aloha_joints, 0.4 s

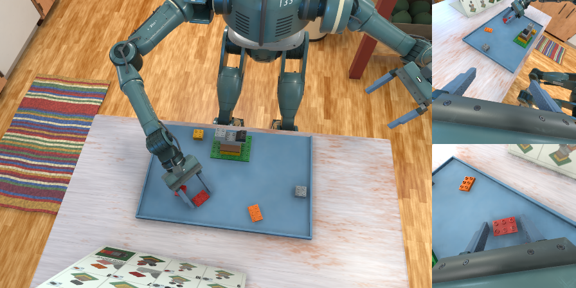R joints 78 38 -91 74 -77 36 -27, 640 -121 784, 44 58 -69, 79 -61 -1, 64. L joints 12 60 28 111 -70 100 -35, 380 348 977, 33 -69 -64, -90 -44 1, 110. Torso joints 264. Base. Camera 974 49 1735, -48 -14 -87, -18 98 -6
[0.208, 1.053, 0.490, 1.939, -1.219, 1.739, -0.619, 1.00, 1.356, 0.659, -1.581, 1.292, -1.345, 0.621, -0.467, 0.58, 0.264, 0.000, 0.000, 0.000]

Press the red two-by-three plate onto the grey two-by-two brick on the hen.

[0.208, 1.053, 0.490, 1.939, -1.219, 1.739, -0.620, 1.00, 1.357, 0.661, -1.583, 1.296, -1.348, 0.619, -0.462, 0.12, 0.264, 0.000, 0.000, 0.000]
